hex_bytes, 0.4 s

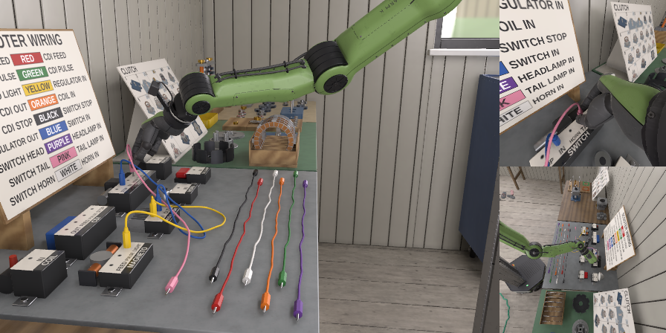R -258 278 1006, -51 83 -23, -39 2 92, 0, tips 14 37 124, 16 59 127, 7 45 65, -10 42 57. Base. Camera 358, 0 28 96, 100 0 0

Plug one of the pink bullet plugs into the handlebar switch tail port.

7CA7F98348108047E6FFF80682A7F48057C97E5800800800800800800800800800
